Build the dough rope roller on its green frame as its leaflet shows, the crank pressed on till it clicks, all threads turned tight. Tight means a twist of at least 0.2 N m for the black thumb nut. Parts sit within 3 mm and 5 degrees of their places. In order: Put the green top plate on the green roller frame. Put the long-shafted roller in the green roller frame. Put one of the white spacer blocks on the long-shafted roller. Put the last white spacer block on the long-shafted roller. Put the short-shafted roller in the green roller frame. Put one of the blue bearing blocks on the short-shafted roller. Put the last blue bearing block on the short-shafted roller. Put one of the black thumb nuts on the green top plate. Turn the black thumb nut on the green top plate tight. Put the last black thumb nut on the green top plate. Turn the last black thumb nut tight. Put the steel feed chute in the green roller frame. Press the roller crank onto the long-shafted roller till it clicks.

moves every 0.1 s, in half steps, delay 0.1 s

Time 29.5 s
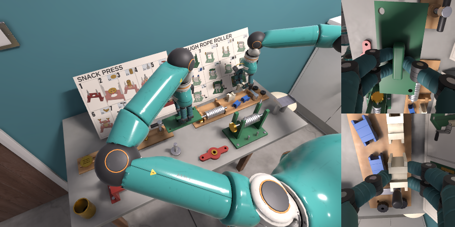C548 R582656435500600501458499591017t500483645i512517646m488517646e651587409 L502630362501600502458499591008t500513645i512488647m488488646e468588296

R504412483500482500500
R506414467500472498500e513462484
R509418454500460498500e514458482
R509432438500444500500
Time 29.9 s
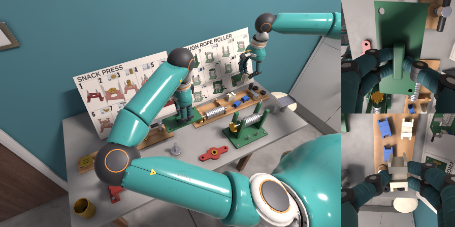C548 R583636430500600500443500582017t500483645i512517646m488517646e654579406 L502630362501600502458499591008t500513645i512488647m488488646e468588296

R512452427500432500500
R515470420500426498500
R514484418498424499500e523490492
R514494418498424499500 Lt500477489i500522489m500522489
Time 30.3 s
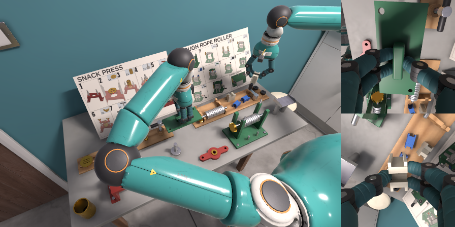C548 R585627414500600500410500543017t500483645i512517646m488517646e659574403 L502630362501600502458499591008t500513645i512488647m488488646e468587296

R514498418498426500500
R515502420498426500500
R513504422500426500500e506500499
R511514431500436498500
